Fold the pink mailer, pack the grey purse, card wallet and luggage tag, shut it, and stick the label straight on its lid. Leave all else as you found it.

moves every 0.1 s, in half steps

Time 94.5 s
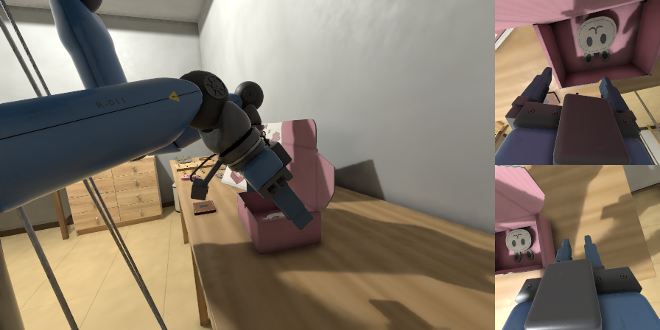C511 R520540335557581514524499403028e434502267 L502543397500600499484499401094e427507390

L449506533502536502500
L451506534500536500500
L451506534500536500500
L451506534500536500500
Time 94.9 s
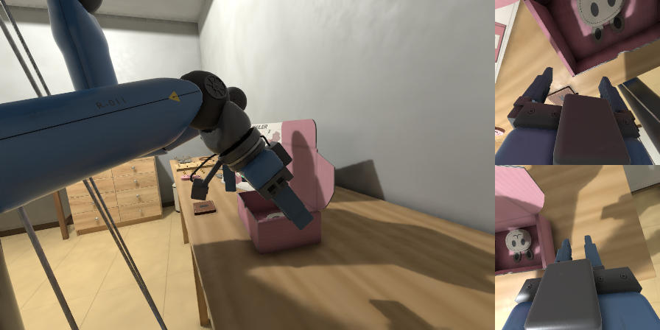C511 R520540335557581514524499403028e434502267 L491544404500600499457499410091e417508390

L451506534502536500500
L449506533502536500500
R500500500 L449506533500536500500
L449506533500536500500
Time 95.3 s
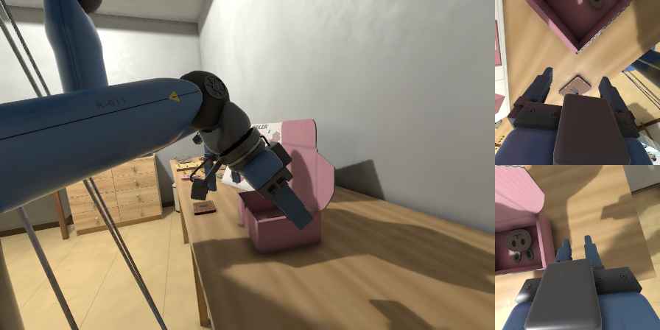C511 R520540334557581514524499403028e434502267 L481545411500600499436500423091e408508388

L451508532502536500500
L454512530502536500497
L456516528500536500500
L458524529500536502500
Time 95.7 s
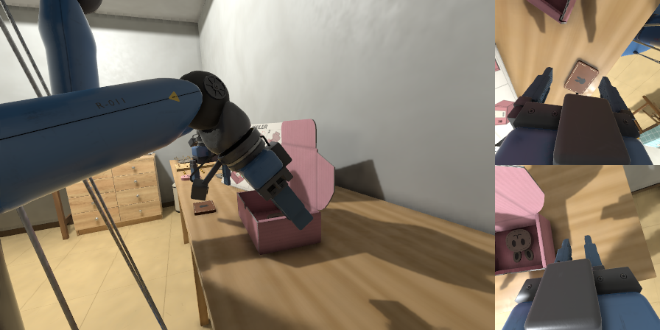C511 R520540335557581514524499403028e434502267 L470548417500600499417500444091e400508384

L458540531502536500500
L456556528502534500500
L463556522502530500500
L475546516500524500500
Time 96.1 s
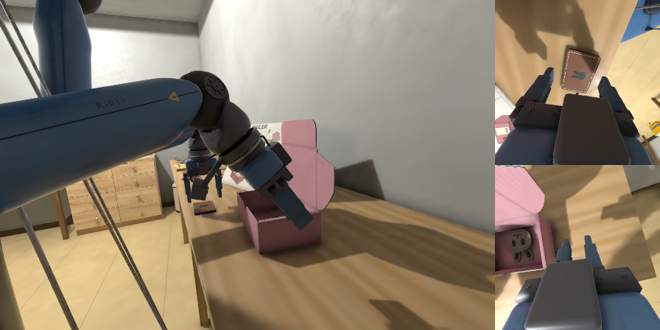C511 R520540335557581514524499403028e434502267 L461560424500600500405500469088e396507379

L486526510500514500500
hold
L500500500
hold
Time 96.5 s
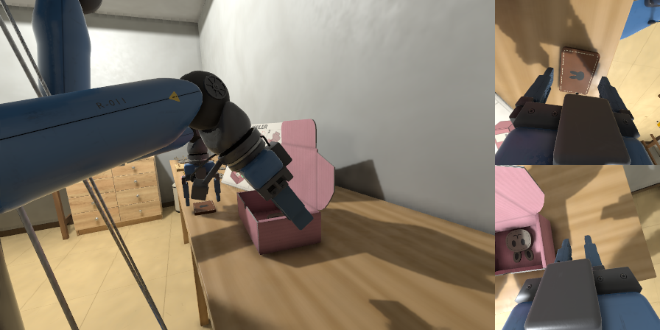C511 R520540335557581514524499403028e434502267 L460562425500600500404500472088e395507378

hold
L503508505500498500500
L505516507
L503520505502498500500
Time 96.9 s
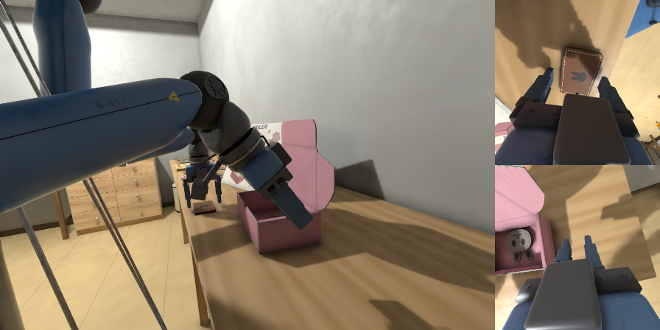C511 R520540335557581514524499403028e434502267 L461564426500600500404500471088e396507379

L500520502
L500512500
hold
hold
L500500500500500500460
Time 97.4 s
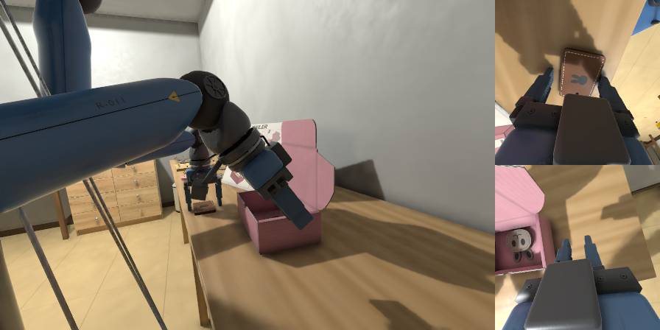C511 R520540335557581514524499403028e434502267 L461567426500600500404500471088e396507379

L500500500500500500460
L500500500500500500460
hold
L500500500500500500460
L500498500500500500460
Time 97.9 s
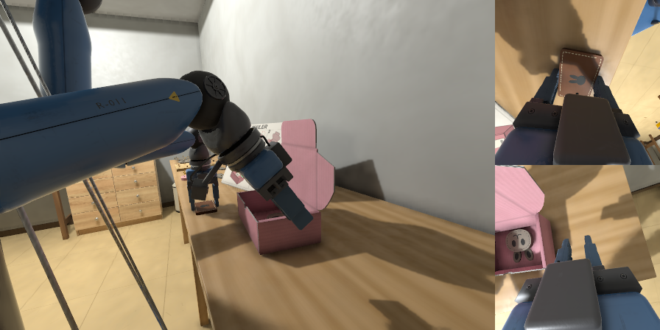C511 R520540335557581514524499403028e434502267 L461567426500600500404500471067e396507379

L500498500500500500490
L500500500500500500490
L500500500500500500490
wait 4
L500476500
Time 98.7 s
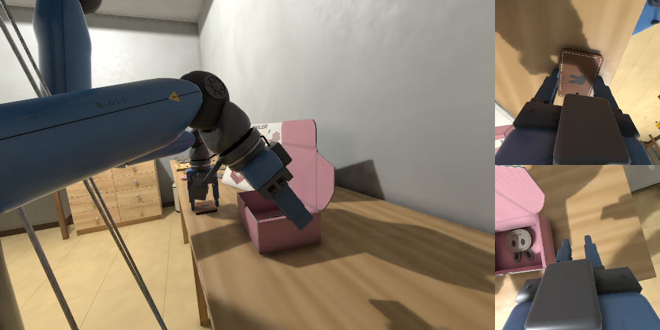C511 R520540335557581514524499403028e434502267 L461566426500600500404500471067e396507379

L500450500
L500426500
L503412496
L517422485
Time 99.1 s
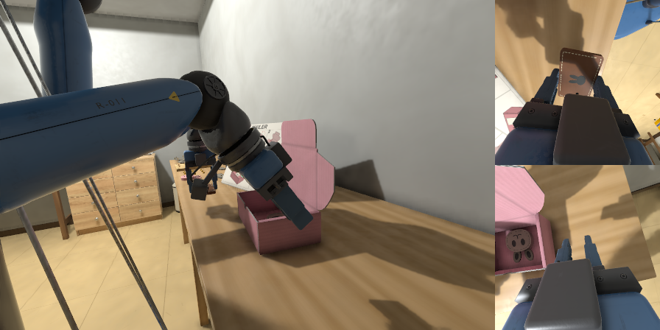C511 R520540335557581514524499403028e434502267 L461549425500600501404500471067e397507379

L536442472
L554464459500502498500
L566484449
L574494440498502498500
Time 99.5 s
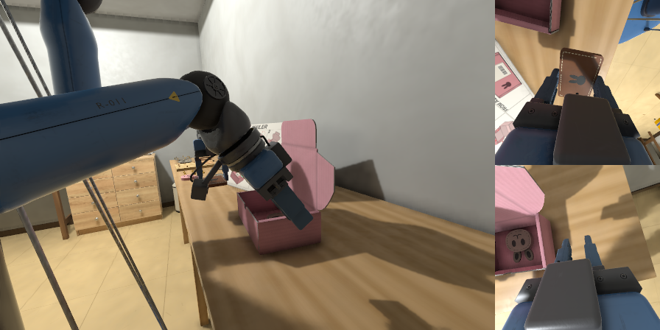C511 R520540335557581514524499403028e434502267 L474543415501600502404501472067e402508385

L581498438498502498500
L583500438498502498500
L581500438
L581498436498502500500
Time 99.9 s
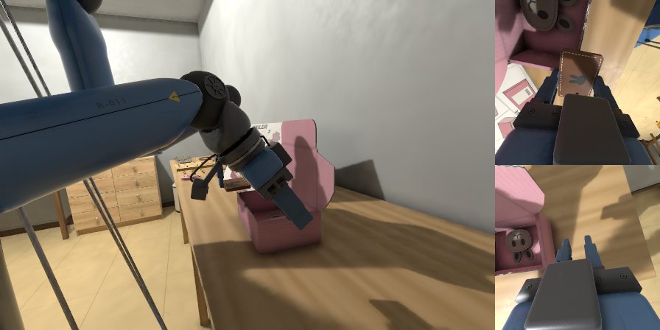C511 R520540335557581514524499403028e434502267 L491542401501600501404501473067e413508389

L583498436498504500500
L581498438
L578500439
L564500449498502498500
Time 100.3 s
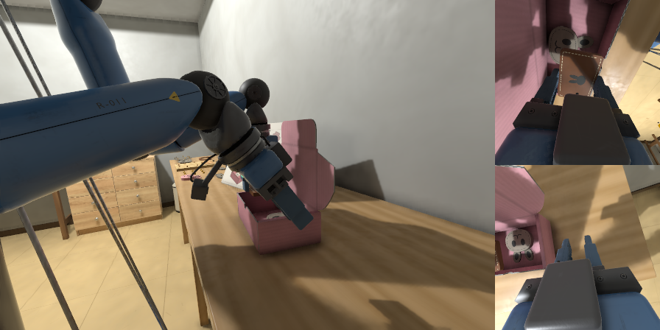C511 R520540335557581514524499403028e434502267 L508542388501600501403501475067e429506388

L547498464
L526498482
hold
L500500500
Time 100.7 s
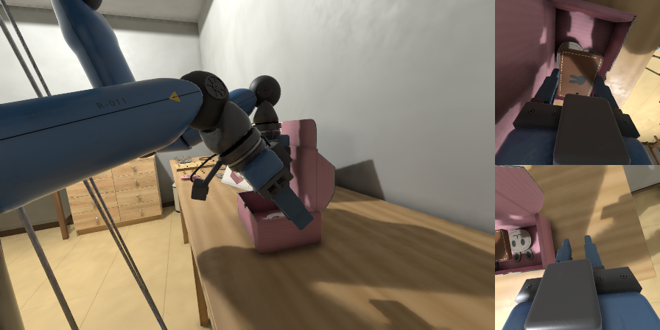C511 R520540335557581514524499403028e434502267 L513542384502600500403502476067e435505387

hold
hold
L500516500
L500536500500500502500
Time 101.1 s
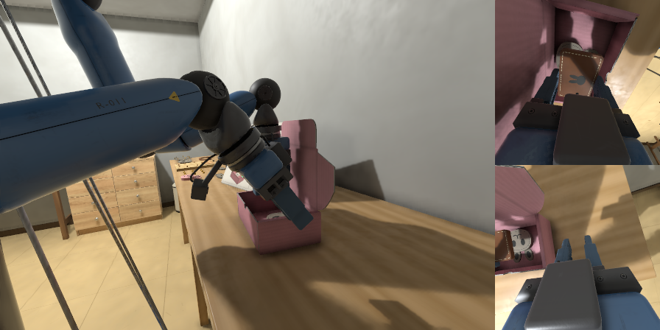C511 R520540334557581514524499403028e434502267 L513545384502600500403502476067e435505387

L500552500
L500560500500500502500
L498558500
L500550500
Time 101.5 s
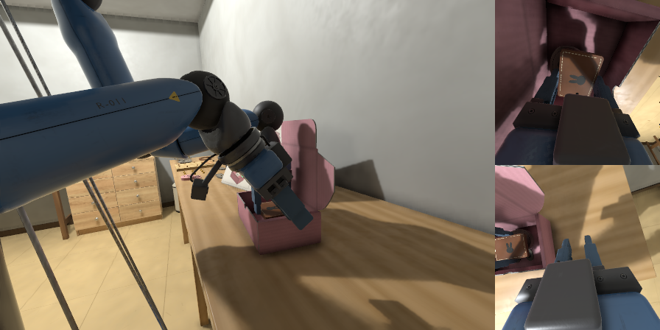C511 R520540335557581514524499403028e434502267 L513557384500600500403500476067e434505387

L500538500
L500526500500500500512
L500512500
hold
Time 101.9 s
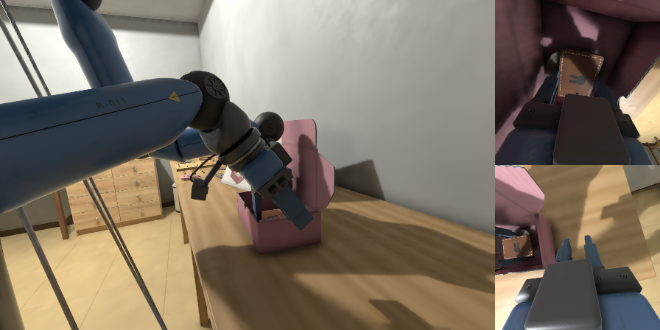C511 R520540335557581514524499403028e434502267 L513562384500600500403500476072e433505387

hold
L498500500
hold
hold
hold
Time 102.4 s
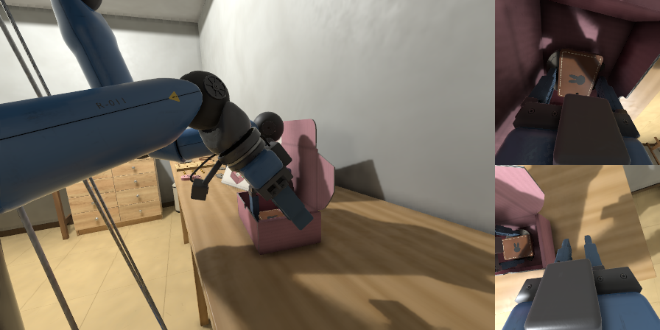C511 R520540335557581514524499403028e434502267 L513562384500600500403500476079e433505387

R511502506496490509500 L500474500
R523502510492480521500 L500446500
R528502511491476525500 L502420502
R526500511494476523500 L499408506
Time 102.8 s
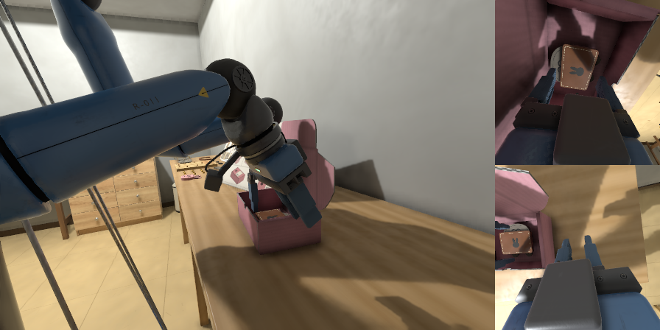C511 R524540336545588516536499407028e438505276 L513552384500600500403500476079e434505387

R517500507495484513500 L488428520498490498500
L475458536499478494500
L463480548498470489500
L459492556496466489500
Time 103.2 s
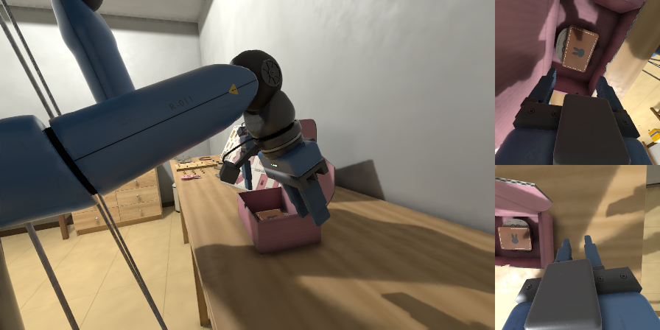C511 R527540337538591518543499410028e442507281 L508541392505600499408505462079e429506389

L459496559496464489500
L460498562498464489500
L460498560498464489500
L460498560496464489497
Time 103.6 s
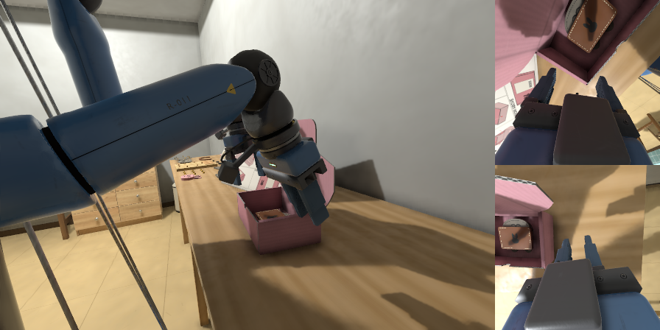C511 R526540337538591517543499410028e442507280 L499540405514599499422510438079e417508390

L460498560496464487500
L460498560498466487500
L459496559498466489500
L458496561498464489500
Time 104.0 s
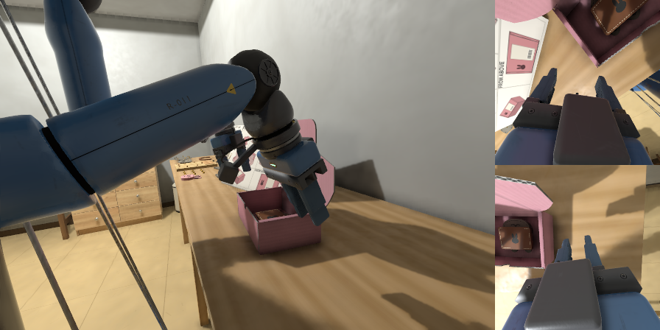C511 R526540337538591518543499410028e442507280 L490539418524597501443515419076e407508387

L460498562498464489500
L460498562498464489500
L460496562498464489500
L460496562498466489500
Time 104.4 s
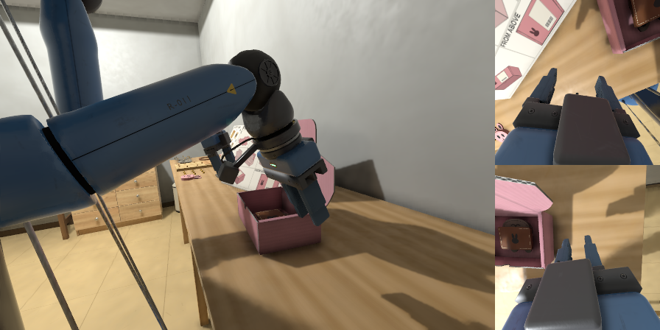C511 R526540337538591518543499410028e442507280 L481539432531595506469516406076e403508383

L458496563498464487500
L460496564498464487500
L460496562496464489500
L458496561496464489497
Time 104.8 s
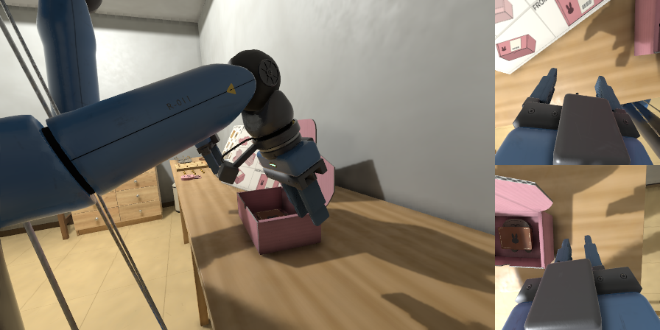C511 R526540337538591518543499410028e442507280 L472538446537592512497515401076e402508380

L458496563498464489500
L458498563498464489500
L458496563498466489500
L458496563498466489500
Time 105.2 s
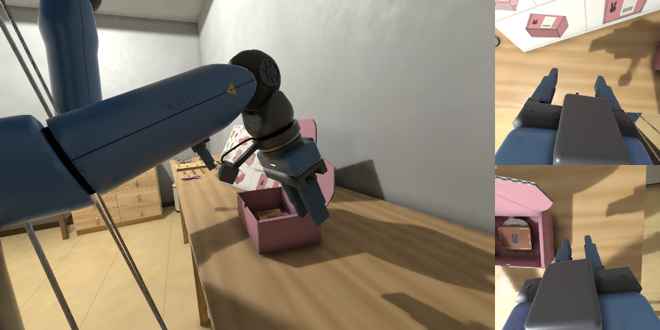C511 R526540337538591518543499410028e442507280 L463537460541589521524511404073e405508379

L458496563496464489500
L458496563496464489500
L456496563498464489500
L458496561498464489500
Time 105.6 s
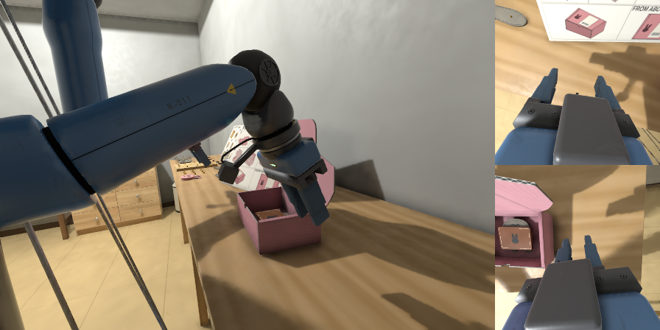C511 R526540337538591517543499410028e442507280 L454536474542586530550505414073e408508383

L461496556498468489500
L467498545498474491500
L481498527499484496500
hold
